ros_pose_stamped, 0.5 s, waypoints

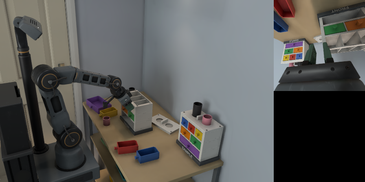R 411 35 202, 50 -2 -86, 5 100 1, 24. Base. Camera -142 -1053 870, 44 79 -42, 88 -47 2
pose: {position: {x: 0.4110, y: 0.0345, z: 0.2024}, orientation: {x: 0.023, y: 0.965, z: -0.003, w: 0.261}}
gripper: {position: 0.0236}
base: {forward: 0.0000, left: 0.0000, turn_left: 0.000}

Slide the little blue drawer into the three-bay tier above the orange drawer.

pose: {position: {x: 0.3614, y: -0.0813, z: 0.1472}, orientation: {x: 0.041, y: 0.968, z: -0.011, w: 0.245}}
base: {forward: 0.0002, left: 0.0000, turn_left: 0.000}
